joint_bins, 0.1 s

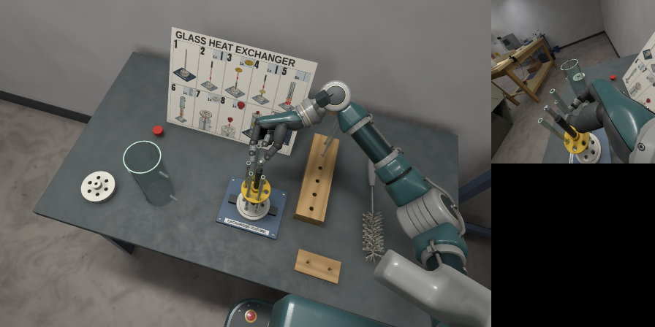R joints 63 1 -61 68 116 -81 -1, 410 225 249, -84 14 -52, 17 99 0, 0, tips 15 34 124, 16 54 126, 7 45 62, -10 42 56, -22 42 51. Torso joints 665. Base. Camera 52 172 918, 45 10 -89, 29 -96 4

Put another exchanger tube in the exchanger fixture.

126 128 127 127 127 129 126 1 128 128 128 128 128 128 128 128 128 128 128 128 128 128 128 128 128 128 128
